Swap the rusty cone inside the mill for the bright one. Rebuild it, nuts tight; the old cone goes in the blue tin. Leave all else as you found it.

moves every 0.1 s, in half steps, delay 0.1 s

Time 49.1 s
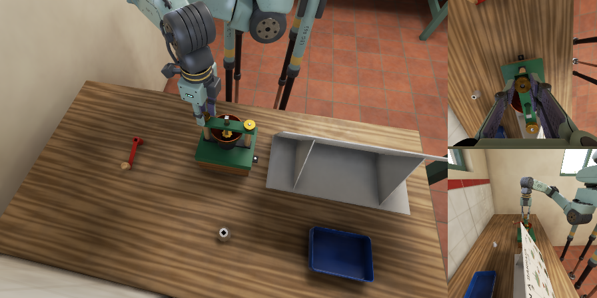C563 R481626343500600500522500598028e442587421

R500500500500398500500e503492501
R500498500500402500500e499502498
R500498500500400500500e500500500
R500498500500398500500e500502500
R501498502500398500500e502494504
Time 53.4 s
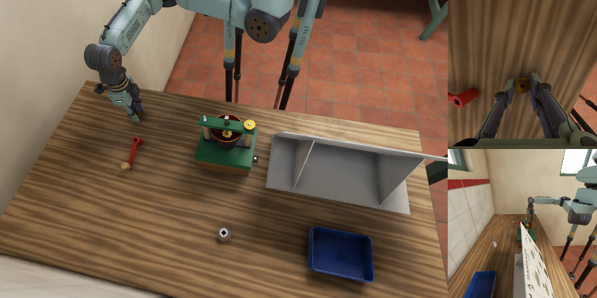C563 R415671379500600501503499600028e446612463

hold
R502502499498500501500
R501506497
R499508498
R500508500
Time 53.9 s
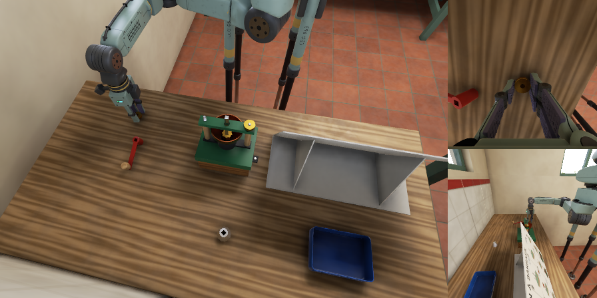C563 R415672378500600500503500600028e446613463

hold
R500500500500500500517
hold
hold
hold
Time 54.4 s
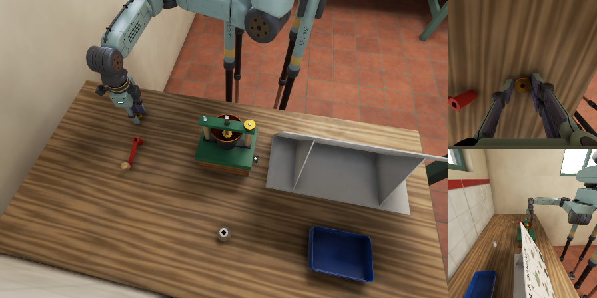C563 R415673378500600500503500600042e446613463

hold
hold
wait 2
R500486500
R502468499500502500500
R509448496500514500500e500470500
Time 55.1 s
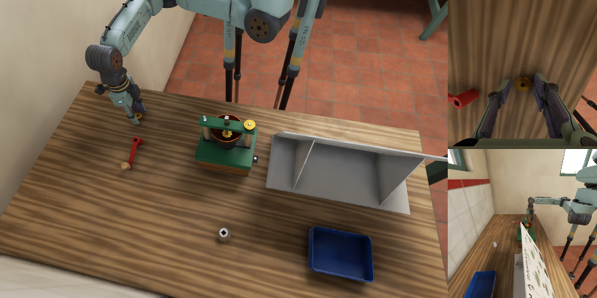C563 R415669378500600500504500600045e446611463

R518438492500528500500e502464499
R531432487500534500500e502456495
R542436482500536500500
R553438476500536500500
R560440473499536498500
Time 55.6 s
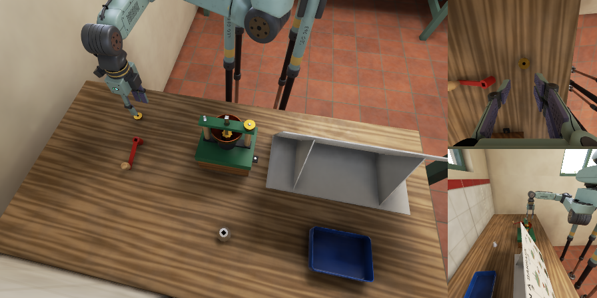C563 R425652374499600500534500594045e446601462

R564442471499536498500e501456482
R568446472500536500500e502452480
R574446469500536500500e502452473
R575448467501536497500e502450469
R577450466501536497500e505448465
